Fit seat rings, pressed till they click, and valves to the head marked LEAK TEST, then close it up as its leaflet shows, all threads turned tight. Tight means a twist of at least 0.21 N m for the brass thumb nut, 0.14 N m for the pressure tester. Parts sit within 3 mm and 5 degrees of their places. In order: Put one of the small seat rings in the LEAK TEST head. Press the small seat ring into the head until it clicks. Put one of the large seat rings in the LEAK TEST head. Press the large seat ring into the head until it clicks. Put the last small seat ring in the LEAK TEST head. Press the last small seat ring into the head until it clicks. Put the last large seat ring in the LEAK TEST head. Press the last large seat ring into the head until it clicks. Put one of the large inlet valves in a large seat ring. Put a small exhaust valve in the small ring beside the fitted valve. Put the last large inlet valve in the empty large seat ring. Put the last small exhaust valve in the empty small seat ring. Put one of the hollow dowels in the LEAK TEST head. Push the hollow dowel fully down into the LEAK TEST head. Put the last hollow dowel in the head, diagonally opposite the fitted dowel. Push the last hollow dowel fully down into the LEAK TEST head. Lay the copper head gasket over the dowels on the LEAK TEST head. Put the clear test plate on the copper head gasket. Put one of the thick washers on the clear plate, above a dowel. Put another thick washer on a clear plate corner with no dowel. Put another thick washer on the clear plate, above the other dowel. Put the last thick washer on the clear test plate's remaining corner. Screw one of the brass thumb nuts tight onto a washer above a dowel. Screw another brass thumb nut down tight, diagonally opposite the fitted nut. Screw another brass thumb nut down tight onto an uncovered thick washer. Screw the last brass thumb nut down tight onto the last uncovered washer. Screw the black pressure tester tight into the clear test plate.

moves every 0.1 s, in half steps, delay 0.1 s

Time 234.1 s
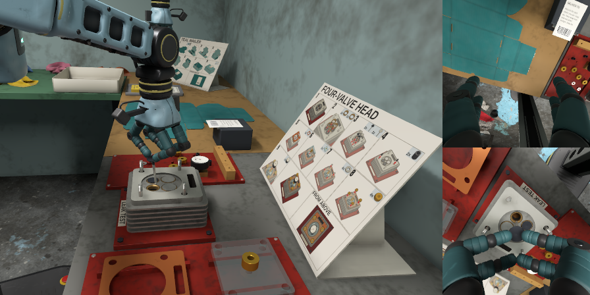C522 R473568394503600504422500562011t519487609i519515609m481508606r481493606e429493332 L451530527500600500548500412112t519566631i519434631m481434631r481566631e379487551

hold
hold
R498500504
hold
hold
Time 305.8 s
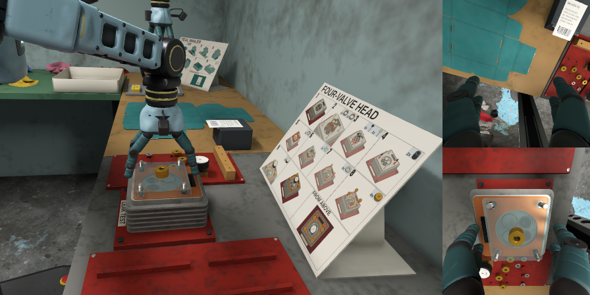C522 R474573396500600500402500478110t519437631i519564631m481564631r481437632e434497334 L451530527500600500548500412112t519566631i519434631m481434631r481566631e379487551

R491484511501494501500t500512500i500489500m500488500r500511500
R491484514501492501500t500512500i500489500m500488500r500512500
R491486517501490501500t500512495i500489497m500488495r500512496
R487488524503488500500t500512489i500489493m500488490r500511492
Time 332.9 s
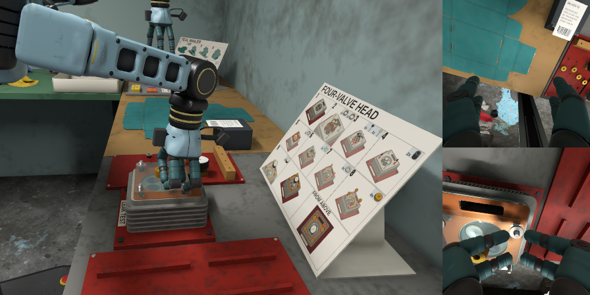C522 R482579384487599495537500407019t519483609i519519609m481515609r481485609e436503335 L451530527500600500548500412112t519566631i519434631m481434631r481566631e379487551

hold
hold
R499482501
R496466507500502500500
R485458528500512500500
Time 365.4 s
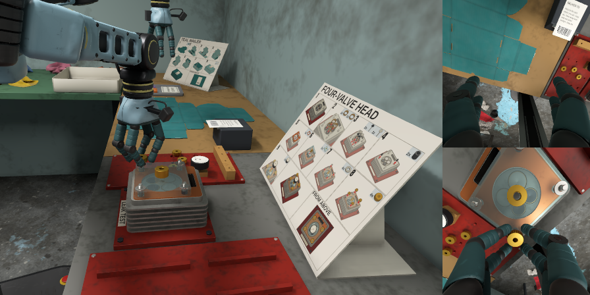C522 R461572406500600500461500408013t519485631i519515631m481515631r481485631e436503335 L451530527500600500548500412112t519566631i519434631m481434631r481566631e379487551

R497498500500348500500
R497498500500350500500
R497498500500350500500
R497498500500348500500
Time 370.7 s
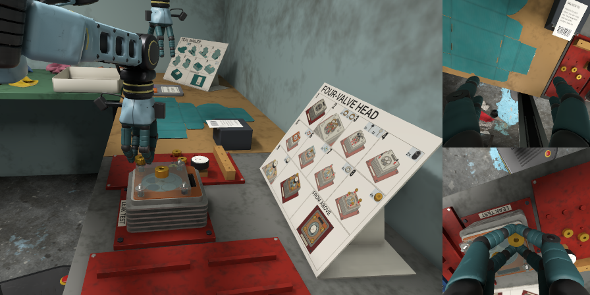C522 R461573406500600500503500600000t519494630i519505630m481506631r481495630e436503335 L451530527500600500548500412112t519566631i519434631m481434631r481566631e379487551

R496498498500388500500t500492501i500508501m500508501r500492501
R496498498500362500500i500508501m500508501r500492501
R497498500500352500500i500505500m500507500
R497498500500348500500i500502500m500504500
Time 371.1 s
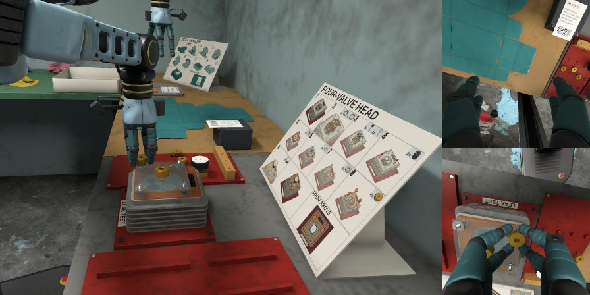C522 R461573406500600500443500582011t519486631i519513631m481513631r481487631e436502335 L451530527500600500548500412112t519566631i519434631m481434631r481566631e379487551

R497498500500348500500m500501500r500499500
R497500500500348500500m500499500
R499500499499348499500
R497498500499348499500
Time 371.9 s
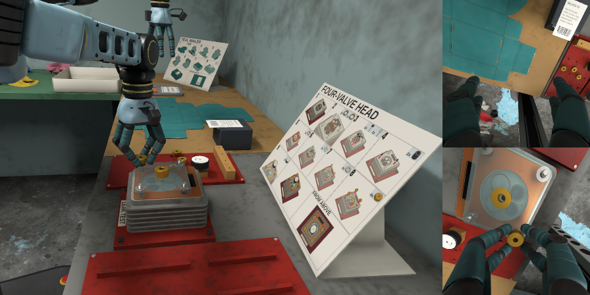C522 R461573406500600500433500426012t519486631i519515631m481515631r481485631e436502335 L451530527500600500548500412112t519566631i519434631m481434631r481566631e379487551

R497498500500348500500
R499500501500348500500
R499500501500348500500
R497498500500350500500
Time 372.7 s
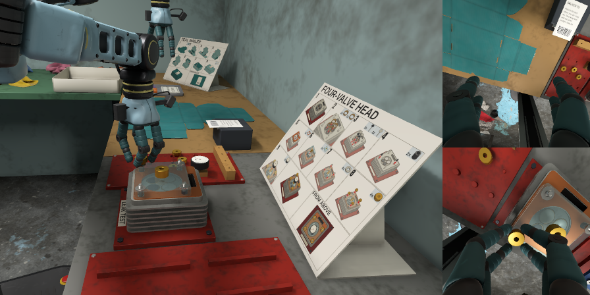C522 R461573406500600500587500451012t519486631i519515631m481515631r481485631e436503335 L451530527500600500548500412112t519566631i519434631m481434631r481566631e379487551

R497498500500348500500
R497500500500348500500
R497500500500348500500
R497498500500348500500
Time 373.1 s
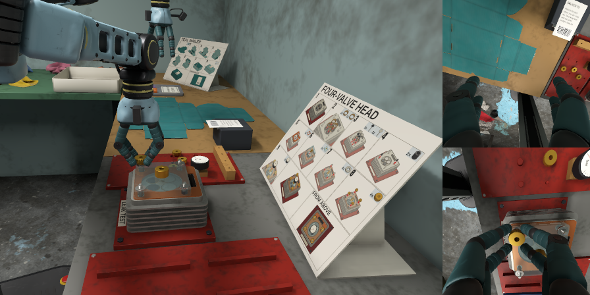C522 R461573406500600500593500537012t519486631i519515631m481515631r481485631e436502335 L451530527500600500548500412112t519566631i519434631m481434631r481566631e379487551

R497498500500358500500
R497498500500398500500
R499500499500446500500
hold
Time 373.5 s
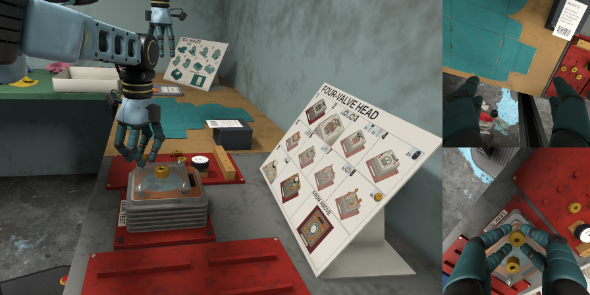C522 R461573406500600500543500591012t519486631i519515631m481515631r481485631e436502335 L451530527500600500548500412112t519566631i519434631m481434631r481566631e379487551

hold
R497498500
R497498500500502500500t500505500i500495500m500495500r500505500
R497498500500514500500
R497498500500534500500t500505500i500495500r500505500
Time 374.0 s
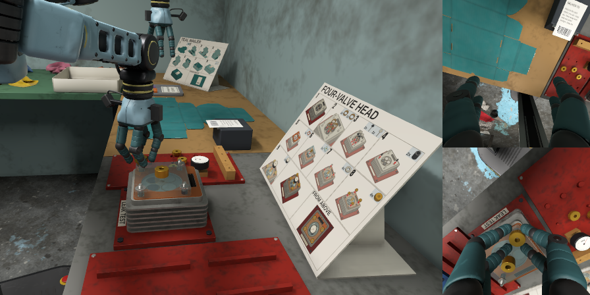C522 R461573406500600500540500592009t519488631i519513631m481513631r481487631e436502335 L451530527500600500548500412112t519566631i519434631m481434631r481566631e379487551

R497498500500574500500t500505500i500495500m500495500r500505500
R497498500500612500500t500505500i500495500m500495500r500505500
R497498500500638500500t500505500i500501500m500495500r500505500
R499500501500648500500t500501499i500498499m500498499r500502499
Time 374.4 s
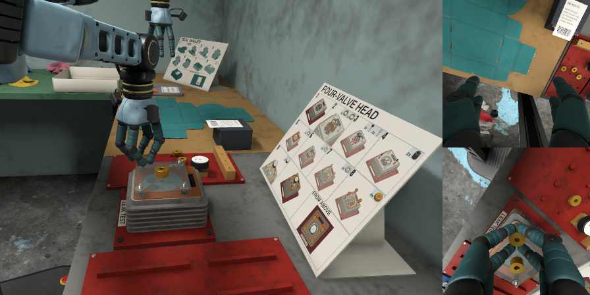C522 R461573406500600500576500565000t519493631i519508631m481509632r481493631e436502335 L451530527500600500548500412112t519566631i519434631m481434631r481566631e379487551

R500500500500652500500t500504497i500492496m500492496r500507496
R499500499500652500500t500509495i500484493m500485493r500514493
R499498499499652499500t500512495i500482492m500482492r500516492
R496498498499652499500
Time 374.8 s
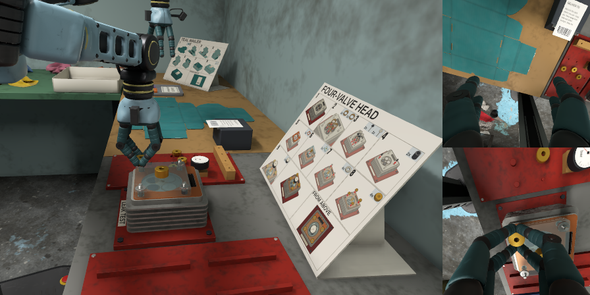C522 R461573406500600500598500482000t519494630i519506630m481507631r481495630e436503335 L451530527500600500548500412112t519566631i519434631m481434631r481566631e379487551

R496498498500652500500m500484492
R496498498501652499500
R496498498500652500500
R496498498500652500500
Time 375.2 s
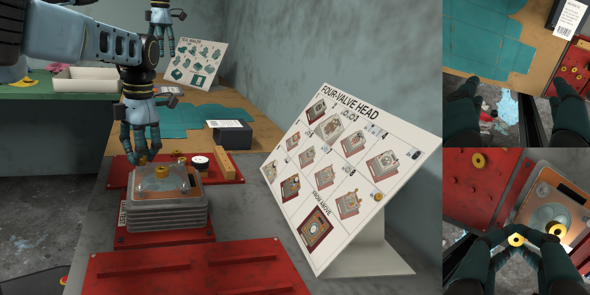C522 R461573406500600500547500412000t519495631i519506631m481506631r481495630e436502335 L451530527500600500548500412112t519566631i519434631m481434631r481566631e379487551

R497498500500652500500
R497498500500652500500
R496498498500652500500
R496498498500652500500
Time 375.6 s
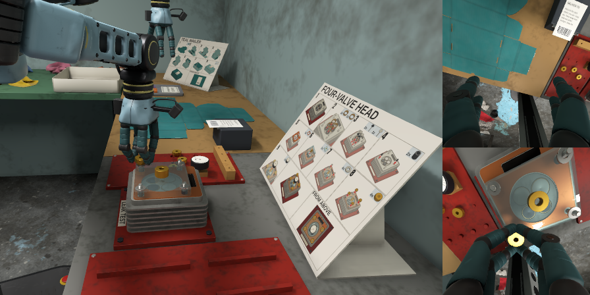C522 R461573406500600500461500408000t519494631i519506631m481506631r481495630e436502335 L451530527500600500548500412112t519566631i519434631m481434631r481566631e379487551

R496500498500652500500
R499498499500652500500
R499498499500652500500
R499498499500652500500
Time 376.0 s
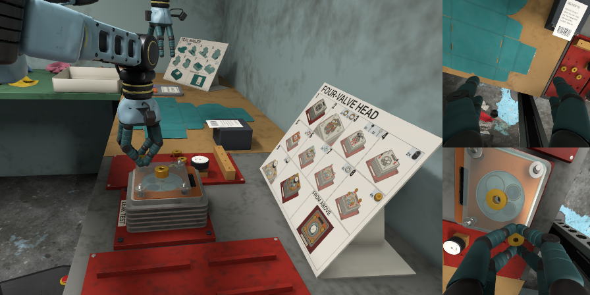C522 R461573406500600500404500473000t519494631i519506631m481504630r481497629e436502335 L451530527500600500548500412112t519566631i519434631m481434631r481566631e379487551

R497498497500652500500
R497498497500652500500
R497498497500652500500
R497498497500652500500
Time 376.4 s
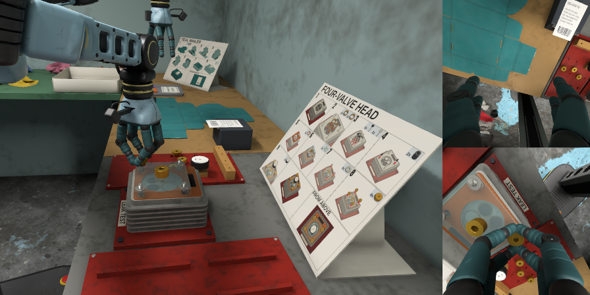C522 R461573406500600500419500558000t519495631i519506631m481504630r481497629e436503335 L451530527500600500548500412112t519566631i519434631m481434631r481566631e379487551

R497498497500652500500
R496498498501644501500
R496498498501602501500
R496498498500556500500
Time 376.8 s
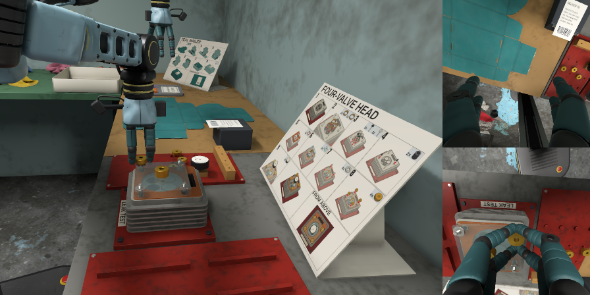C522 R461573406500600500492500600000t519495631i519506631m481505630r481498629e436503335 L451530527500600500548500412112t519566631i519434631m481434631r481566631e379487551

hold
hold
hold
R496498498500484500500
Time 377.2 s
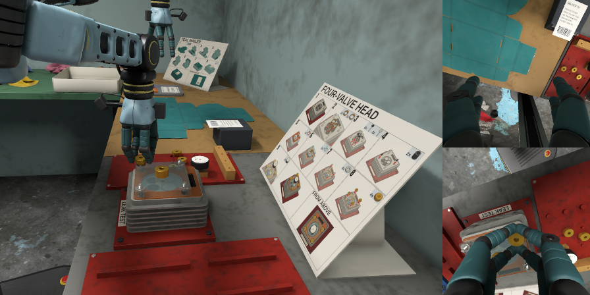C522 R461573406500600500508500600000t519495631i519506631m481505630r481498629e436503335 L451530527500600500548500412112t519566631i519434631m481434631r481566631e379487551

R496498498500466500500t499506496i500489494m500491495r500506496
R496498498500428500500t499497499i500500498m500502499r500496500
R496498498500394500500t499489501i500509500m500509501r500488502
R496498498500368500500t499488502i500510501m500511502r500487503
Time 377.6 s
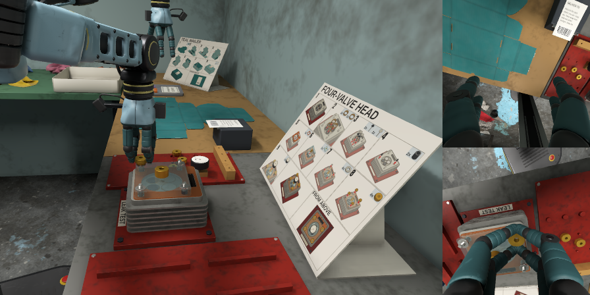C522 R461573406500600500483500599000t519495629i519506630m481505630r481496629e436503335 L451530527500600500548500412112t519566631i519434631m481434631r481566631e379487551

R496498498500360500500t500490502i500510501m500511502r500487502
R497498500500358500500t500496501i500506501m500509501r500493501
R497498500500358500500i500502500m500505500r500498500
R497498500500358500500t500501500i500499500m500501500r500501500
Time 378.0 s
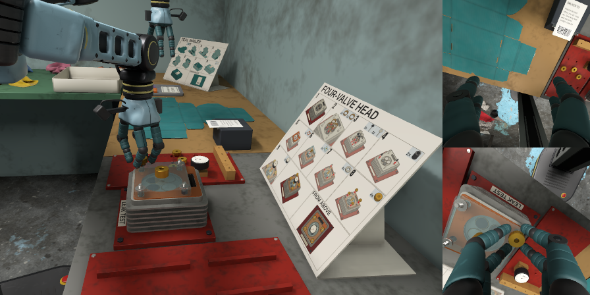C522 R461573406500600500416500555015t519484632i519516631m481516631r481484631e436502335 L450530527500600500548500412112t519566631i519434631m481434631r481566631e379487551

R497500500500358500500m500498500
R497500500500358500500
R497500500500358500500
R497498500500358500500
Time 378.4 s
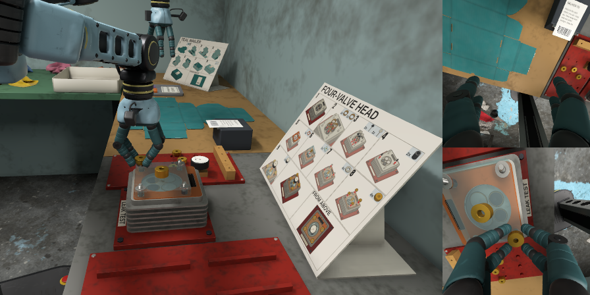C522 R461573406500600500403500475013t519485631i519515631m481515631r481485631e436503335 L451530527500600500548500412112t519566631i519434631m481434631r481566631e379487551

R497498500500358500500
R497498500500360500500
R497498500501360499500
R497498500501360499500
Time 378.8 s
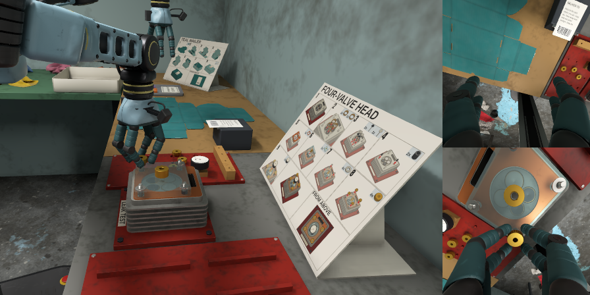C522 R461573406499600500454500411013t519485631i519515631m481515631r481485631e436503335 L451530527500600500548500412112t519566631i519434631m481434631r481566631e379487551

R497498500501358499500
R497500500500358500500
R497500500499358499500
R497500500500358500500
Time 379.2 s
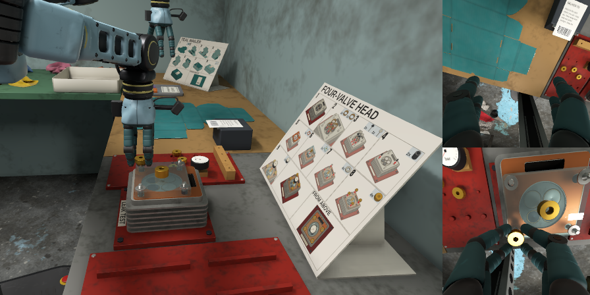C522 R461573406500600500535500406013t519485631i519515631m481515631r481485631e436503335 L451530527500600500548500412112t519566631i519434631m481434631r481566631e379487551

R497498500500358500500
R497498500500358500500
R499498499500358500500
R497498500500360500500
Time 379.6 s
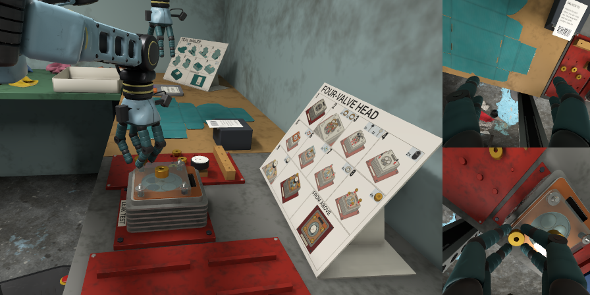C522 R461573406500600500593500463013t519485631i519515631m481515631r481485631e436503335 L451530527500600500548500412112t519566631i519434631m481434631r481566631e379487551

R497498500500360500500
R497498500500358500500
R497500500500366500500
R497500500500404500500
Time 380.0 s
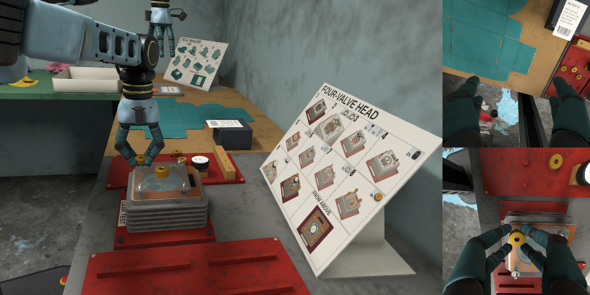C522 R461573406500600500590500544013t519485631i519515631m481515631r481485631e436502335 L451530527500600500548500412112t519566631i519434631m481434631r481566631e379487551

hold
R500498500500484500500
hold
hold
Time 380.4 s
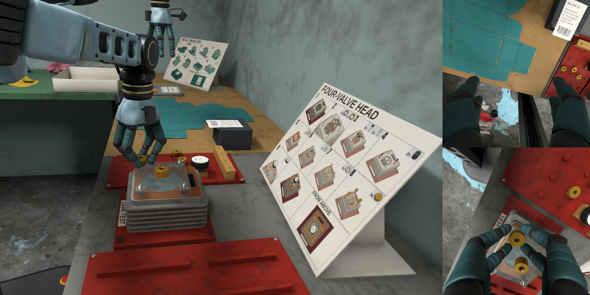C522 R461573406500600500571500570013t519485631i519515631m481515631r481485631e436503335 L451530527500600500548500412112t519566631i519434631m481434631r481566631e379487551

R497498500500514500500t500506500i500495500m500495500r500505500
R497498500500534500500
R497498500500572500500t500506500i500495500m500494500r500506500
R497500500500608500500t500506500m500494500r500506500
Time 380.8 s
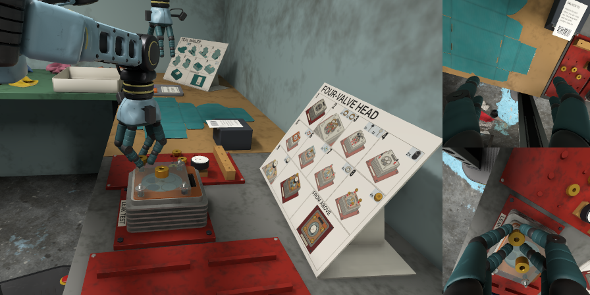C522 R461573406500600500579500562005t519490632i519512631m481511631r481489631e436503335 L451530527500600500548500412112t519566631i519434631m481434631r481566631e379487551

R497500500500632500500t500501500i500500499m500494500r500506500
R497500500499642499500t500502499i500498499m500498499r500501499
R497498500499646499500t500507497i500490496m500491496r500508496
R497498500500646500500t500512494i500483493m500484492r500515492
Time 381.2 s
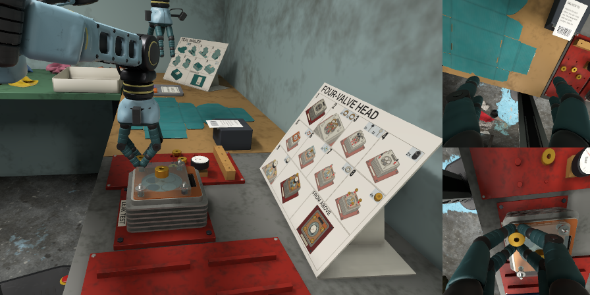C522 R461573406500600500600500491001t519492632i519509631m481508632r481493631e436503335 L451530527500600500548500412112t519566631i519434631m481434631r481566631e379487551

R496498498501646499500t500515493i500480491m500480489r500519490
R497498497501646499500i500482491
R496498498500646500500
R496498498500646500500m500482490
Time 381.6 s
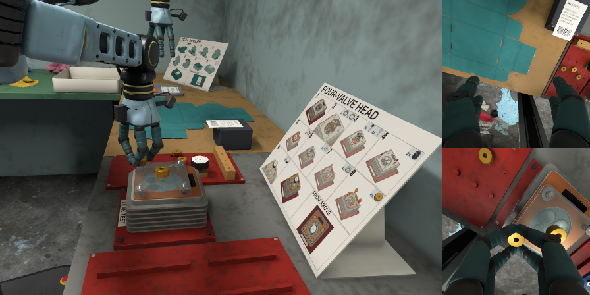C522 R461573406500600500558500418000t519494631i519505630m481506631r481495630e436502335 L451530527500600500548500412112t519566631i519434631m481434631r481566631e379487551

R496498498500646500500
R496498498500646500500
R496498498500646500500
R497498500500644500500
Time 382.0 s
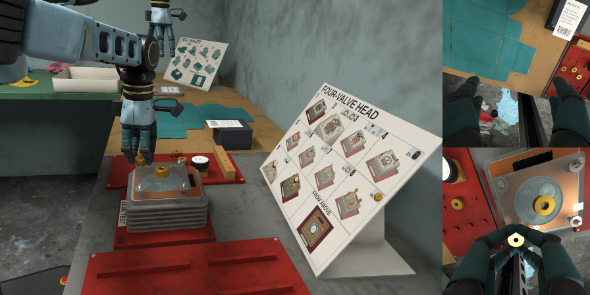C522 R461573406500600501476501403000t519494631i519505630m481506631r481495630e436502335 L451530527500600500548500412112t519566631i519434631m481434631r481566631e379487551

R497498500500644500500
R499498499500646500500r500514492
R499498499500646500500
R499498499499646501500
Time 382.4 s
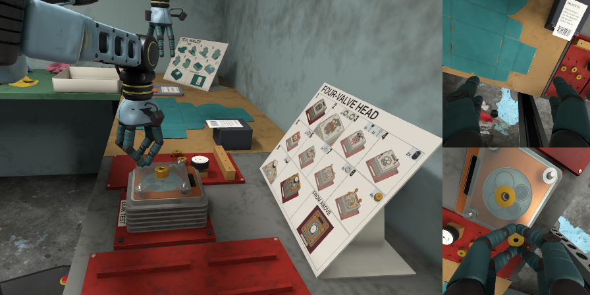C522 R461573406500600500411501455000t519494631i519505630m481504630r481498629e436502335 L451530527500600500548500412112t519566631i519434631m481434631r481566631e379487551

R497498497500646500500
R497498497500646500500
R497498497500646500500
R497498497500646500500
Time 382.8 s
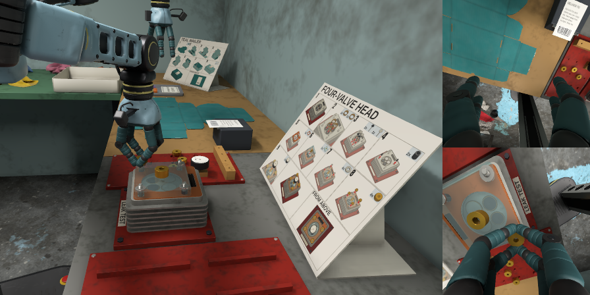C522 R461573406500600500407500538000t519495631i519505630m481504630r481497629e436503335 L451530527500600500548500412112t519566631i519434631m481434631r481566631e379487551

R497498497500646500500
R497498497500642500500
R496498498500626500500
R496498498500604500500
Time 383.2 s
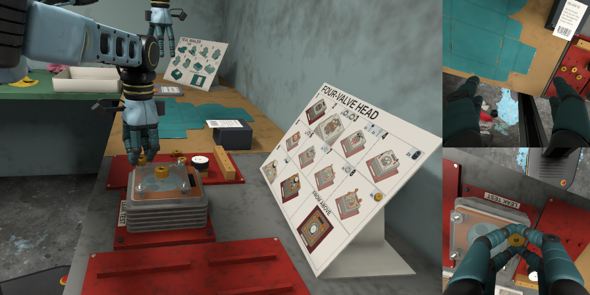C522 R461573406500600500467500594000t519495631i519506630m481505630r481498629e436503335 L451530527500600500548500412112t519566631i519434631m481434631r481566631e379487551

R496498498500566500500
R496498498500534500500
hold
hold
